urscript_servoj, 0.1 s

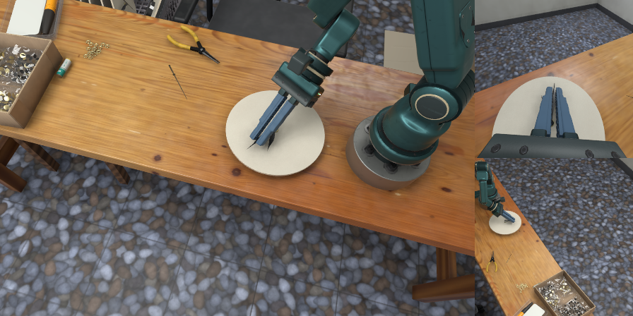R joints 27 29 130 75 48 29, 248 50 767, 38 62 -69, 85 -53 0, 6. Camera 229 371 1293, 8 -45 -89, -97 -25 4
servoj([0.4683, 0.4986, 2.2710, 1.3082, 0.8425, 0.5107])
rq_move(235)

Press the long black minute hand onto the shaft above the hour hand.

servoj([0.5170, 0.4607, 2.2757, 1.2833, 0.9213, 0.5153])
rq_move(233)
